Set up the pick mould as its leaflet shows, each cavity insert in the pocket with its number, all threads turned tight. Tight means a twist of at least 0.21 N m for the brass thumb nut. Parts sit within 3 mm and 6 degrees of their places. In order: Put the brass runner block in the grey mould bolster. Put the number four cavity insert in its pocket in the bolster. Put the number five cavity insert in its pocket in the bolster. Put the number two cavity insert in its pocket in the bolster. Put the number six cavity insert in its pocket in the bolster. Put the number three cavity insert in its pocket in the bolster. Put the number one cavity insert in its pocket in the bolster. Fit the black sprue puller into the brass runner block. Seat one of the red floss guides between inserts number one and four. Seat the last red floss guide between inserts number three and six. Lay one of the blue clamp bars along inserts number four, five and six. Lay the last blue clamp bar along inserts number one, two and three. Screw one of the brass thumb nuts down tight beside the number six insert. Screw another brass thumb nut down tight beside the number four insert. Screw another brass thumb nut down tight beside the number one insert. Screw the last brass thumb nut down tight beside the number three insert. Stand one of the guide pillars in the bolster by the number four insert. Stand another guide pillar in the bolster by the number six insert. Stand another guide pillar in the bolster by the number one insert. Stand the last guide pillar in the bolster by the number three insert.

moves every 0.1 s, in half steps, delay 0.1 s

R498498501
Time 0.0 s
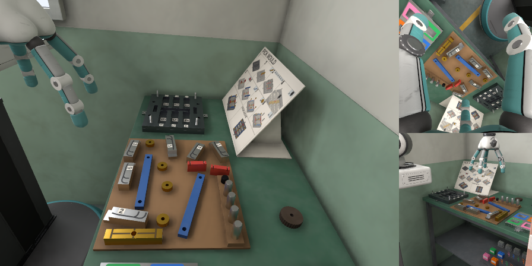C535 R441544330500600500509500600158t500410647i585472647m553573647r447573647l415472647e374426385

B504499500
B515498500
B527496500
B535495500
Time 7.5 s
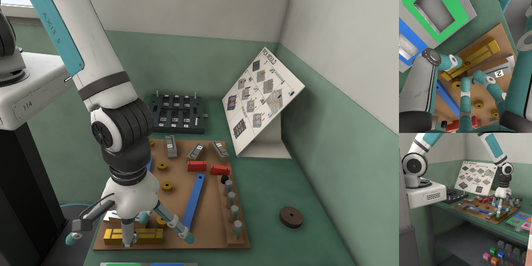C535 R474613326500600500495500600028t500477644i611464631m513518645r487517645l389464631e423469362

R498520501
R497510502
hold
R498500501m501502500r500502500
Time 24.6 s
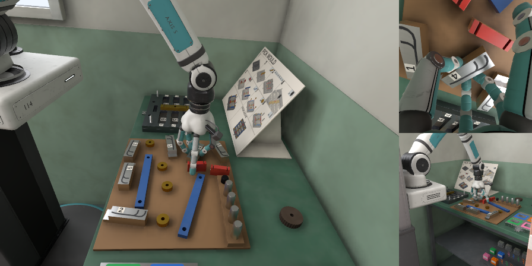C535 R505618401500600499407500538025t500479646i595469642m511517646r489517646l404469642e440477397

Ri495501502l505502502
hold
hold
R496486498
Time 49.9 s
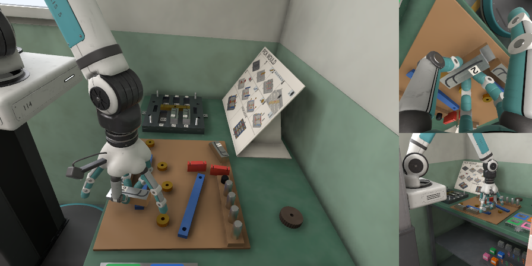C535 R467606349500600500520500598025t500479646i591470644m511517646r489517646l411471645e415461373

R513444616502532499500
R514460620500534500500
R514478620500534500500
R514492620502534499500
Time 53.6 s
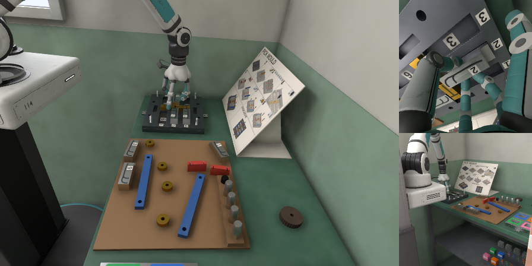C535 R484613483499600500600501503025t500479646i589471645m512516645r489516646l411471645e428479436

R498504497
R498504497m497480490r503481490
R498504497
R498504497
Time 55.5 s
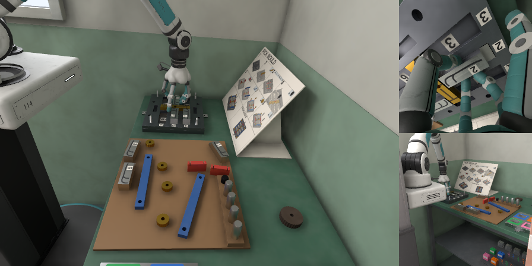C535 R484615483498600500600502503031t500475646i589471645m513519645r487519645l411471645e429481437

Rm501500500r499500500
Rt500499500
Rt500501500
hold
R499496498
R498492497500502500500
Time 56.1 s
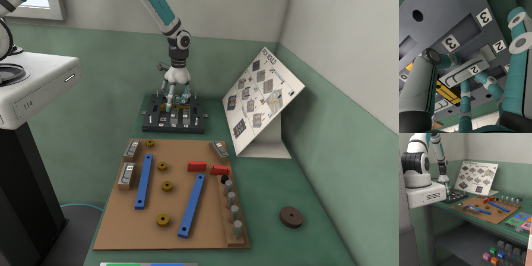C535 R484615483499600500600501503034t500474646i592470644m515520646r486520646l408470644e429481437

R496482488500510500500i507498496m500501500r500501500l493498496
R493470473500524500500i513496492r499501500l487496492
R487462453499542498500i513496492l487496492
R480462431499560498500i511497492m501501501r499501501l489496492
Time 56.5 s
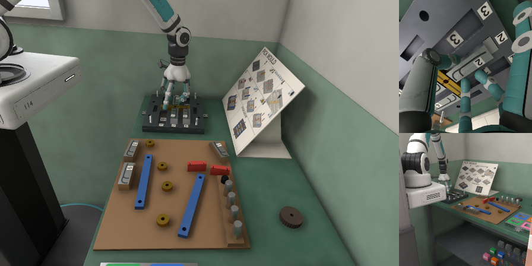C535 R483611479499600500600501491035t500474646i600467639m515520646r485520646l400468639e427478435

R477470411499574498500i509497493l491497493
R473484399500580500500i507498494l493498494
R472494395500582500500
R471498393500584500500i503499498l497499498
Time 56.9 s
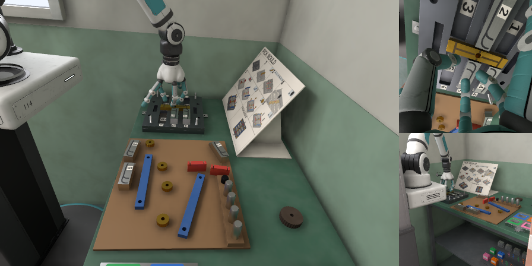C535 R478606460499600501579501439037t500474646i611464631m516521647r484521647l389464631e422468424

R471498393498584501500
R470498391498582501500
R471498393497582500500
R471498393497582500500l499499499
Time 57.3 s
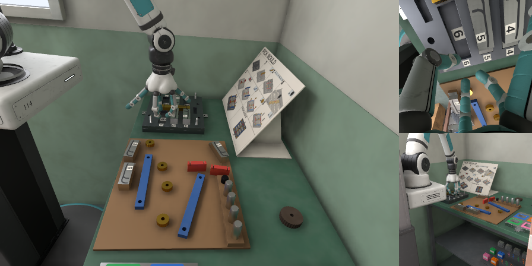C535 R472606437499600501528501404037t500474646i613464629m516521647r484521647l388464630e418462413

R471498393498582501500l498499498
R471498393500584500500
R471498393497584500500l499500499
R471500393497582500500
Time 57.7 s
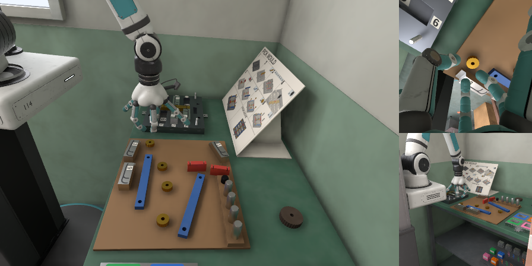C535 R467606413500600501465501406037t500474646i613464629m516521647r484521647l387463629e414458403

R471500393498582501500
R473498392498582501500
R472498395498582501500
R472502402497580500500
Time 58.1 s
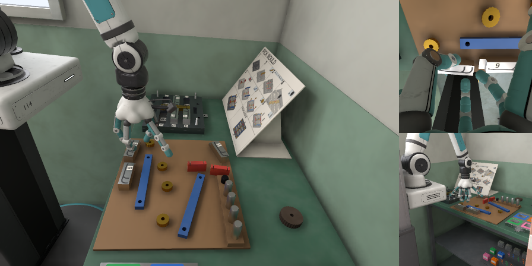C535 R461606390499600501417500444037t500474646i613464629m516521647r484521647l387463629e410456393

R477508416497572500500
R484512435498556501500
R489516456498540501500
R495514479497520500500
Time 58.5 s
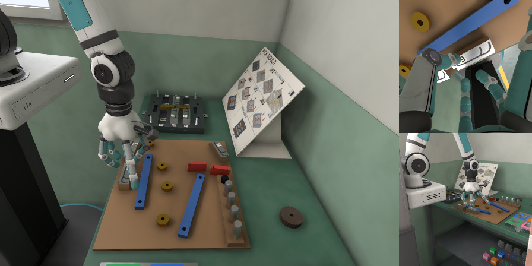C535 R457608374499600501400500490037t500474646i613464629m516521647r484521647l387463629e410456386

R498508494
R499502498500500500500
R499500498500500500500
hold
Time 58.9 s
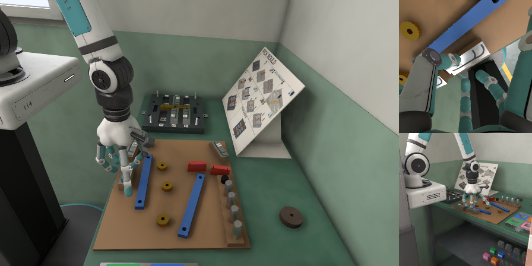C535 R456610372499600500400499496037t500474646i613464629m516521647r484521647l387463629e412457384

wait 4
R497500500
hold
hold
R502502499t500499500m500501500r499501500
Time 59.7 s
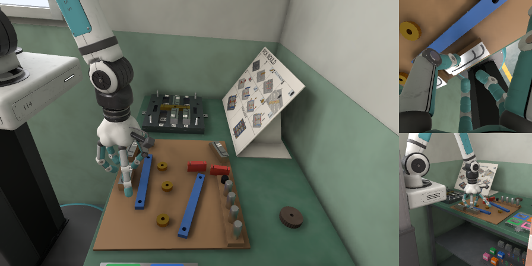C535 R456611372500600500400500496037t500474646i613464629m516521647r484521647l387463629e412457384

R503506498t500497500m501502500r498502500
R502514496
R500520497
R499524498r500501500
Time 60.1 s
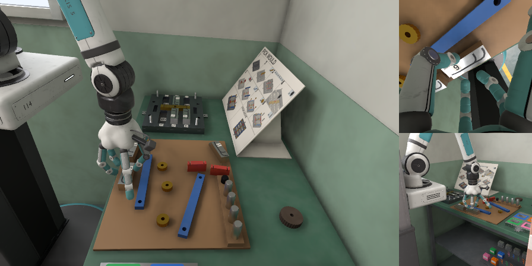C535 R457613372499600500400499496041t500471646i613464629m516523647r483523647l387463629e414458383

R497524500
R497518500
R499510498
hold
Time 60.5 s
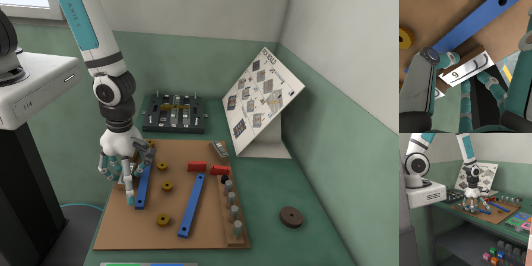C535 R457618372499600500400499496042t500471646i613464629m517523647r483523647l387463629e419461382

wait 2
Rt500503500m498497500r502497500
Rt500507500m496494500r504494500
Rt500510500m494492500r506492500
Rt500505500m497495500r503495500
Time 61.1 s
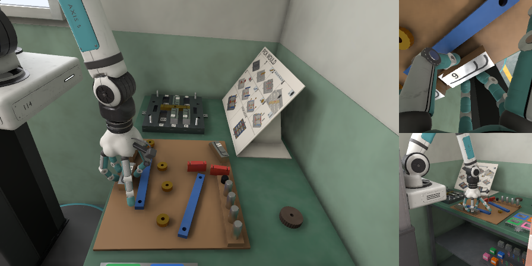C535 R457618372500600500400500496036t500474646i613464629m515521647r485521647l387463629e420461382

Rt500501500m499499499r501499499
Rt500509495i498501502m495493495r505493495l503501502
Rt500518490i494502505m490486491r509486491l506502505
Rt500524485m488481488r512482488l506502505
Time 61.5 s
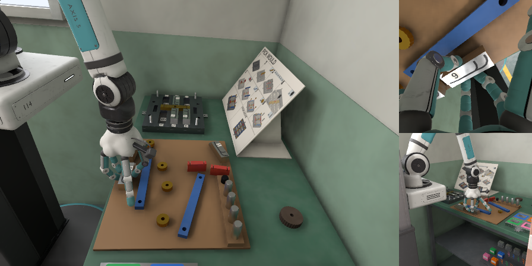C535 R457618372500600500400500496028t500478646i612464630m512518646r488518646l389464631e420461382

Ri494502505l506502505
Ri494502505r511482489l506502505
Ri494502505r510482489l506502505
Ri494502504r509482489l506502504
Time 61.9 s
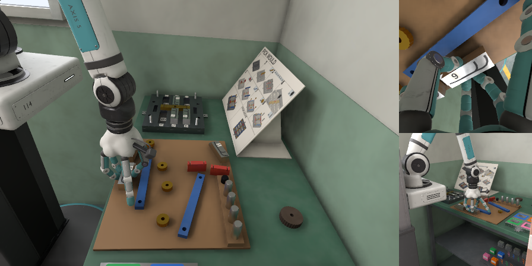C535 R457618372500600500400500496025t500479646i604466636m511517646r489517646l396466636e420461382

Ri494502504m491481489l506502504
Ri494502504l507502504
Ri493502504l507502504
Rr508482489l507502504
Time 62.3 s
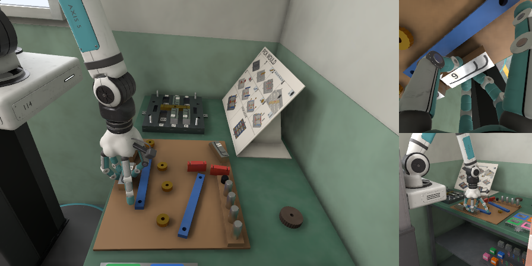C535 R457618372500600500400500496025t500479646i597469641m511517646r489517646l403469641e420461382

hold
Ri497501502m492481488l504501502
hold
hold
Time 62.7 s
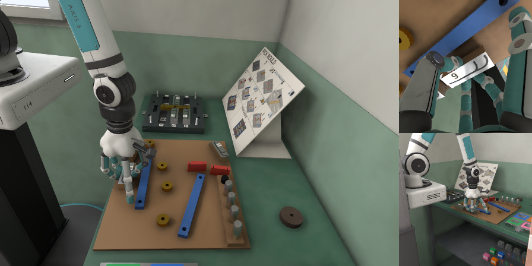C535 R457618372500600500400500496025t500479646i592470644m511517646r489517646l409470645e420461382

R498488501
R498476501500496500500i501500499r507481490
R497458500500480500500
R496444498500464497500
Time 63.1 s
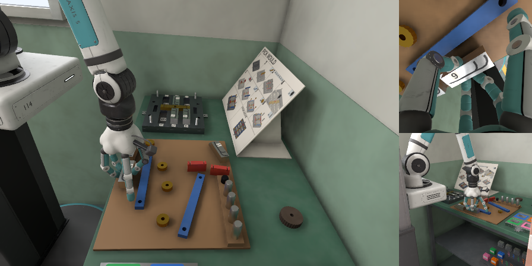C535 R457615372499600500400499493025t500479646i591471645m511517646r489517646l410471645e418460382

R499434498500444497500i498500500m493480489r507481489
R499434498500428500500
R499448498500420500500
R500464503500418500500
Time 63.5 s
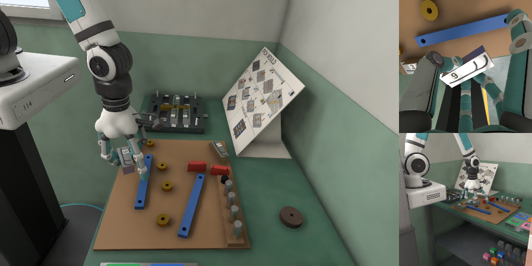C535 R457602372500600500414500450025t500479646i590471644m511517646r489517646l410470645e405454386

R500480514500418500500
R505492531500418500500
R510496556500416500500
R516496582500416500500i499500501m494480489r506481489
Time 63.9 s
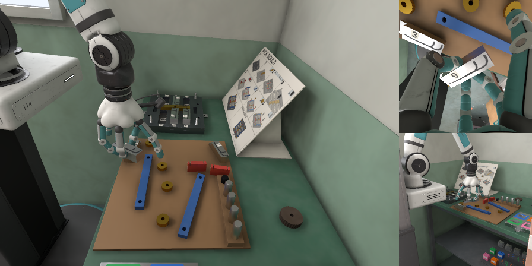C535 R458599377500600500459500409025t500479646i590471644m511517646r489517646l410471645e401453388

R520496601500418500500
R521496610500418500500
R522496614502416499500
R523496616503416500500
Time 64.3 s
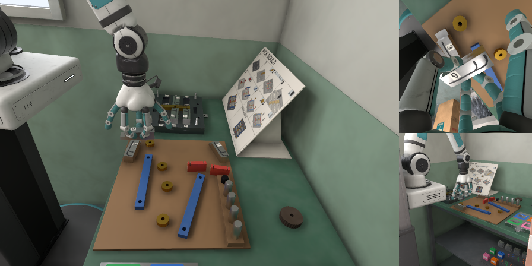C535 R463599399500600499521499402025t500479646i589471645m511516646r489517646l410470645e403453395

R523496616503418500500
R523496616502418499500
R523496616502416499500m495480488r505480489
R522500614503418500500
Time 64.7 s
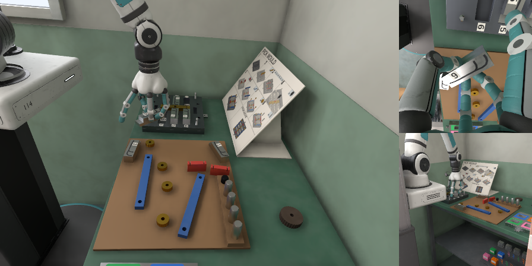C535 R468600425501600499575499434025t500479646i589471645m511516646r489516646l410470645e408455404

R522514607501420502500
R519528597502424499500
R516536574502438499500
R510538552502454499500t500524485m496480490r504481490
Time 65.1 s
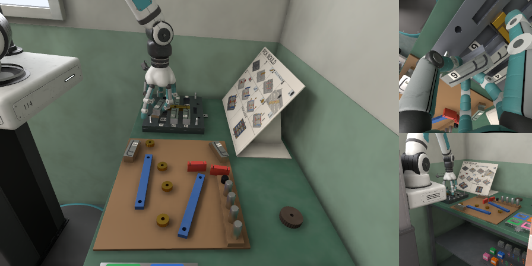C535 R472604447500600499599500486025t500478646i589471645m511516646r489516646l410471645e415461415

R506528525502474499500
R501516509502490499500
R500504500
hold
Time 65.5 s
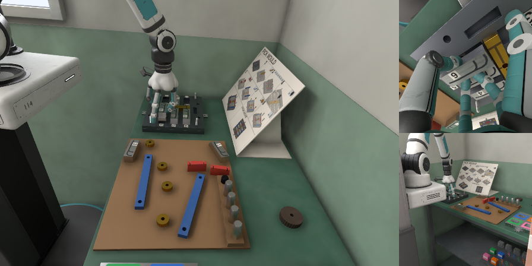C535 R473611453501600500600499504025t500478646i589471645m512516646r489516646l410471645e421466421

hold
R498496497
R496498498501502502500
R496498498500502503500
R498500497r503481490
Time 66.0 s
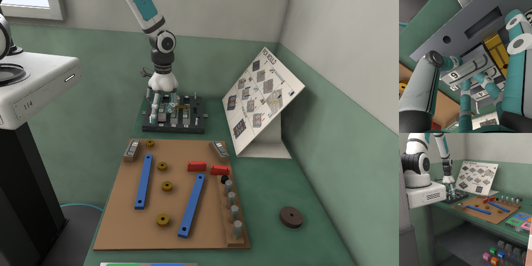C535 R473611453500600500600500503025t500478646i589471645m512516646r489516646l410471645e421466421

R498500497
R499502498
R497504500
R497506500
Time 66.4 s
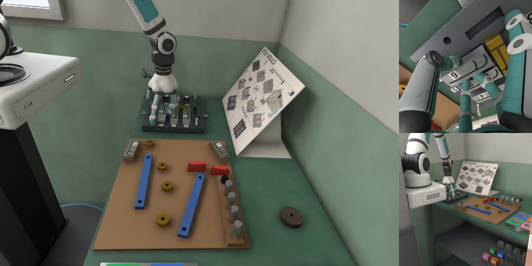C535 R473612453500600500600500502025t500478646i589471645m512516646r489516646l410471645e422467422

R497504500
R497504500
R497504500t500525484m497480489r502481490
R497502500
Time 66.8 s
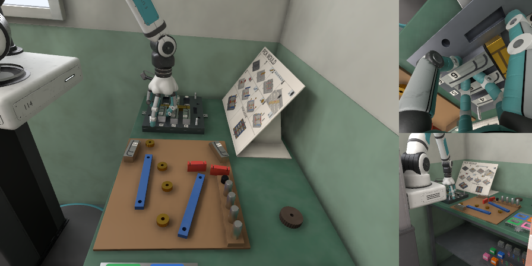C535 R473615453500600500600500502025t500478646i589471645m512516646r489516646l410471645e423468422

hold
hold
R499496498500500500500
Rm498481490r501481491
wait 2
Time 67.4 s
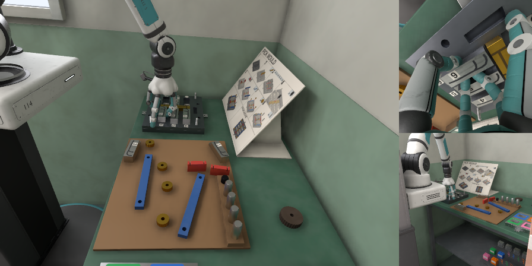C535 R473615453500600500600500503025t500478646i589471645m512515646r488516646l410471645e423468423

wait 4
Rt500524485m497482491r502483492
R499498498t500512494m498492497r502492497
Rt500499500m500499500r500499500
Rm501500500r499500500
Rm501501500r499501500
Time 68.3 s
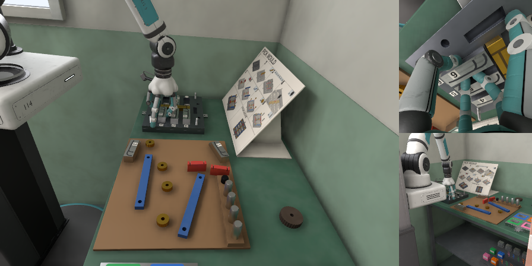C535 R473615453500600500600500503027t500475647i589471645m512516646r488516646l410471645e423468423

Rt500501499
Rt500500499m502502500r498502500
Rt500498499m503503500r497503500
Rm503504500r497503500
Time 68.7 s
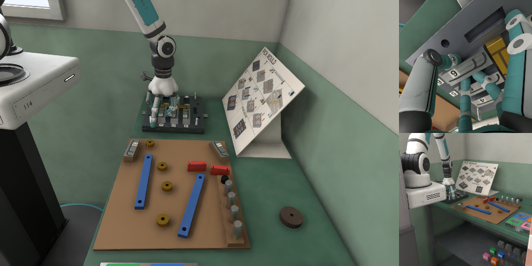C535 R473615453500600500600500503029t500474647i589471645m512517646r488517646l410471645e423468423

Rm503504500r497503500
Rt500501500r497503500
Rm503504501r497503501
hold
Rr498503501
hold
R499500498m503503502r498503502
R499496498
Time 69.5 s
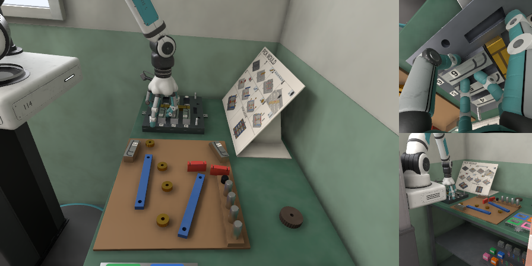C535 R473615453500600500600500503032t500474646i589471645m514518645r486519645l410471645e423468423

R498490497r498503502
R494478485m502503502
R488464469500502500500i504499498m500502501l496499498
R479458446i513496492m499500500r501500500l487496492
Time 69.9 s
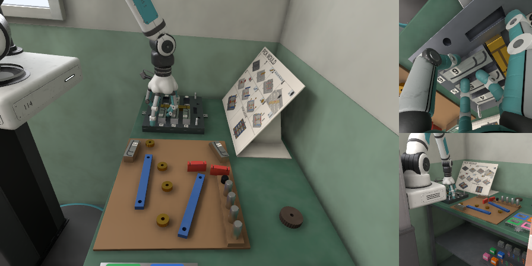C535 R473612452500600500600500502036t500474646i589471645m516521647r484521647l410471645e422467421

R470458423501502502500t500499501i513496492l485495491
R466470407501504502500i513496492l485495490
R462484397500504500500i510497493l489497491
R461494393498504501500i509497493l492498493
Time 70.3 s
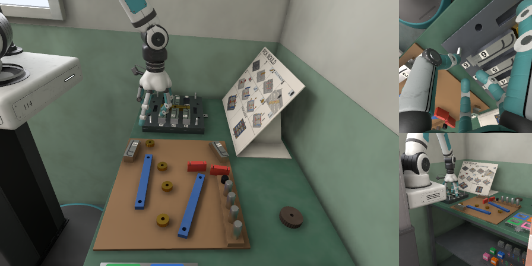C535 R468605437500600501600500500037t500474647i601467638m516521647r485521647l396466636e414459411

R461498393498504501500i508498494
R463502396498504501500
R465510402499504498500
R471518420i501500499
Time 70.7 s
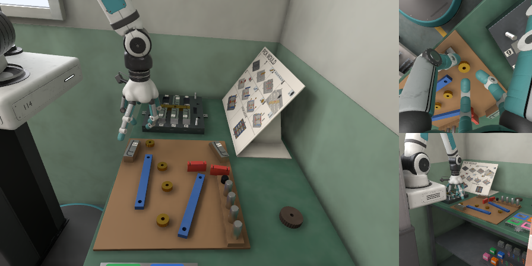C535 R460604414499600501600501497037t500473647i612464630m516521647r485521647l388464630e408455401

R479524442498502501500
R487524465
R493520483
R498510494
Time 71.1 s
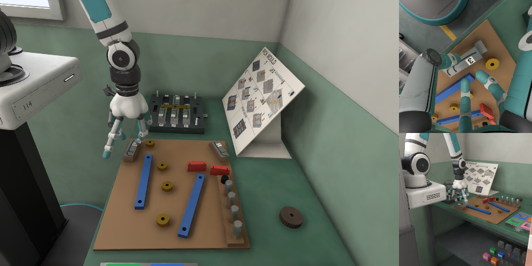C535 R455609401499600501600501496037t500473647i613464629m516521647r485521647l388464630e410455396

hold
hold
hold
hold
hold
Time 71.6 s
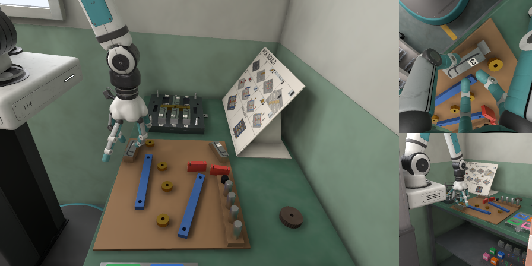C535 R455610400499600500600501496037t500473647i613464629m516521647r485521647l388464630e411456396

R498500497
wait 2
R497500500
R499502498499500498500t500498500m501502500r498502500
R499506496
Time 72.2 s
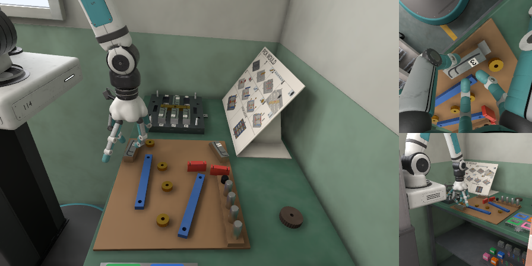C535 R455611400499600500600501496037t500473647i613464629m516521647r485521647l388464630e411456396

R499514496
R499520498r499501500
R499524498
R499522498
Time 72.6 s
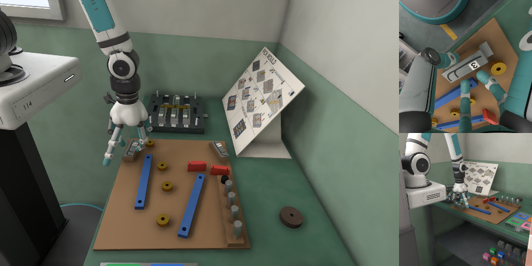C535 R455614400500600500600500496041t500471647i613464629m517523647r483523647l388464630e415458397

R499516498
R499510498
hold
hold
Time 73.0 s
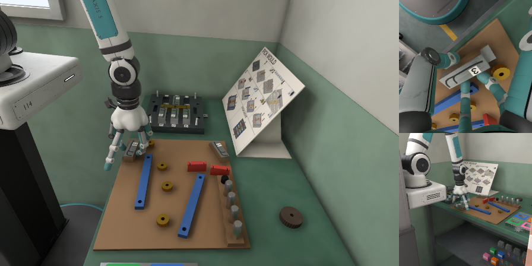C535 R455618400500600500600500496041t500471647i613464629m517523647r483523647l388464630e419460397

hold
Rt500505500m498497500r502497500
Rt500508500m496494500r504494500
Rt500506500m494492500r506492500
Rt500506500m497496500r503496500
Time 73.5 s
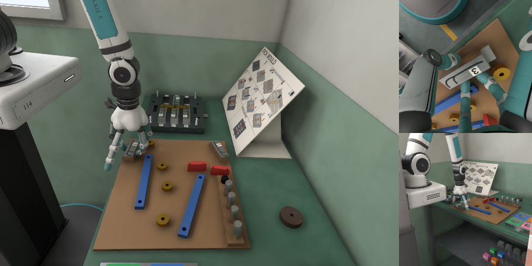C535 R455618400500600500600500496035t500476647i613464629m515521647r484521647l388464630e419460397

Rt500506497m498497498r502497498
Rt500515492i495501504m494491494r506491494l504501503
Rt500522486i494502505m489484489r510485489l506502505
Rt500523485i494502505m489482488r511483488l506502505
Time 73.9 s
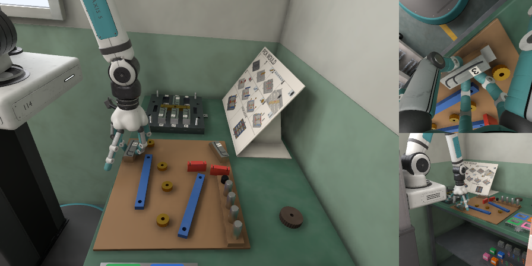C535 R455618400500600500600500496028t500479647i611464631m512518647r487519646l390464631e419460397

Ri494502505r511482489l506502505
Ri494502505m490482488r509482489l506502505
Ri494502504l506502504
Ri494502504l506502504
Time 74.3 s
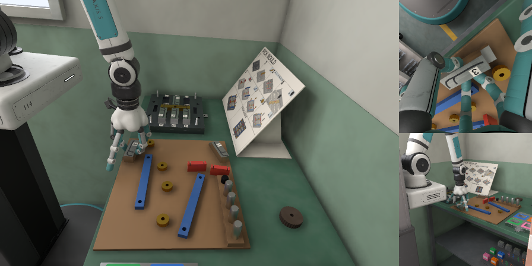C535 R455618400500600500600500496026t500480646i603467637m512518646r489518646l397467637e419460397

Ri493502504l507502504
Ri493502504m491481489l507502504
Ri493502504l507502504
R496494498i494502503r508482489l506502503
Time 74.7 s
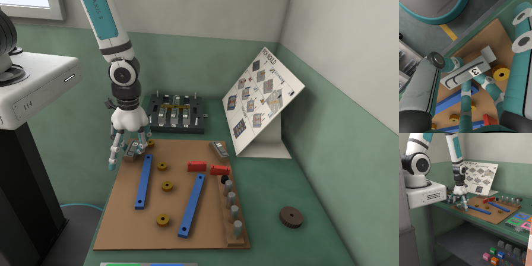C535 R455618400500600500600500496026t500480646i596469642m511518646r488518646l405469642e419460397

Ri494502503l505502503
hold
hold
R498488501502500499500
